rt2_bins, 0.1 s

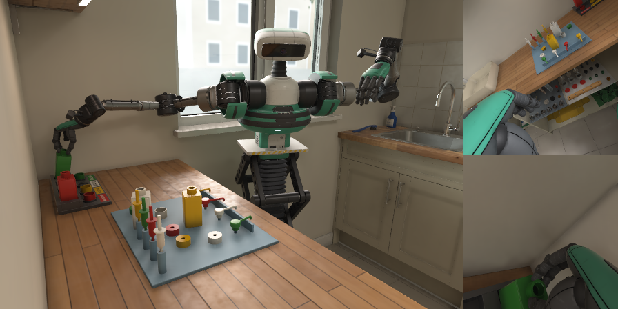R 23 -858 144, -7 -19 -98, -45 -87 20, 18, tips 15 30 124, 24 63 126, 6 62 125, -10 42 56, -22 42 51. L 298 236 337, 0 0 -100, -46 89 0, 96, tips 15 12 123, 21 -106 124, 4 -106 125, -13 -107 122, -28 -104 102. Base. Camera 1295 -510 438, -94 23 -26, 23 97 0

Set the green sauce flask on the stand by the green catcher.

0 126 125 127 134 125 128 248 128 128 128 128 128 128 128 128 128 128 128 128 128 128 128 128 128 128 128 128 128 0 128 128 128 128 128 128 128 128 128 128 128 128 128 128 128 128 128 128
